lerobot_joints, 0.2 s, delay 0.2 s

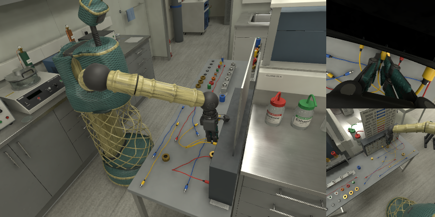R joints 127 42 33 83 -59 -61 29, 862 -427 117, 10 -1 -99, -14 -99 -1, 11. Torso joints 615. Camera 915 -1163 875, -30 74 -60, 95 28 -12
{"j1.pos": 127.2, "j2.pos": 41.8, "j3.pos": 32.6, "j4.pos": 83.1, "j5.pos": -59.5, "j6.pos": -61.3, "j7.pos": 29.5, "grip.pos": 10, "t1.pos": 614.6}

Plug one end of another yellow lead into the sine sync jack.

{"j1.pos": 126.6, "j2.pos": 41.2, "j3.pos": 32.8, "j4.pos": 81.8, "j5.pos": -59.4, "j6.pos": -60.8, "j7.pos": 29.1, "grip.pos": 0, "t1.pos": 614.8}
